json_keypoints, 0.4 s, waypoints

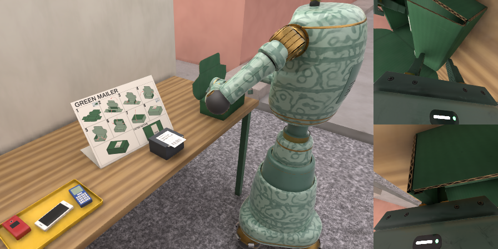R 453 -120 24, 49 1 -87, -3 100 -1, 9. L 446 106 90, 52 -48 -71, -2 82 -57, 54. Base. Camera -295 1218 764, 54 -66 -53, -78 -63 -2
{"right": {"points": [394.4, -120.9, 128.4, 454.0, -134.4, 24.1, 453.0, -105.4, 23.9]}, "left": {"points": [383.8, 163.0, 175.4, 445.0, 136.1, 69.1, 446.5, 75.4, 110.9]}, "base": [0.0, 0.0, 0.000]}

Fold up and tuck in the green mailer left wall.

{"right": {"points": [393.4, -121.0, 114.6, 455.3, -129.5, 11.6, 454.6, -109.5, 11.5]}, "left": {"points": [388.1, 119.3, 158.0, 447.8, 129.4, 50.6, 449.1, 73.9, 61.0]}}
